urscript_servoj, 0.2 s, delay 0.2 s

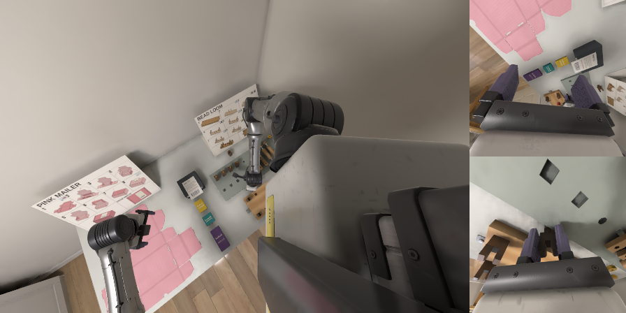R joints 14 46 -103 99 6 -52 -79, 81 -245 37, 0 0 -100, -9 -100 0, 27. L joints 51 13 -69 87 51 -97 64, 497 4 328, 0 0 -100, 0 -100 0, 94. Torso joints 732. Base. Head -86 69. Camera 164 -56 975, 2 -36 -93, -100 -7 0
servoj([0.2392, 0.8028, -1.7923, 1.7359, 0.0981, -0.9080, -1.3859]) # right
rq_move(181) # right
servoj([0.8860, 0.2200, -1.2019, 1.5141, 0.8904, -1.6864, 1.1257]) # left
rq_move(0) # left
set_torso([0.732])
set_base([0.000, 0.000, 0.0000])
set_head([-1.5017, 1.1999])

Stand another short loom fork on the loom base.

servoj([0.1612, 0.9291, -1.7707, 1.9893, -0.0006, -1.0471, -1.2551]) # right
rq_move(252) # right
